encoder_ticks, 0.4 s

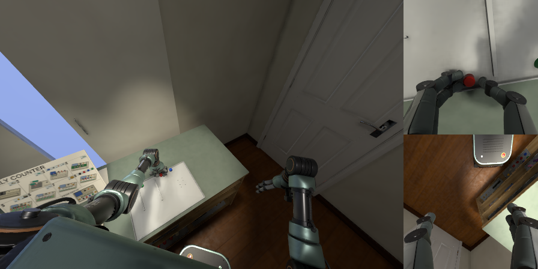R joints 9 5 106 5 -115 -89, 452 -259 1014, 0 0 -100, 0 100 0, 126, tips 0 -75 146, 12 74 147, -12 74 147. L joints 25 17 40 16 -67 -73, 500 404 801, 0 0 -100, -51 86 0, 27, tips 0 23 146, 12 -22 146, -12 -21 146. Torso joints 902. Base. Head 14 46. Camera 133 19 1664, 67 16 -72, 23 -97 0
2154,2103,3256,2108,736,1041,126,0,-75,146,12,74,147,-12,74,147,2334,2237,2506,2235,1285,1218,27,0,23,146,12,-22,146,-12,-21,146,902,0,0,2048,2202,2570

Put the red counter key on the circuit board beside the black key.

2155,2102,3255,2108,736,1041,126,0,-75,146,12,74,147,-12,74,147,2336,2236,2499,2234,1289,1217,18,0,18,146,12,-18,146,-12,-17,146,902,0,0,2048,2202,2570
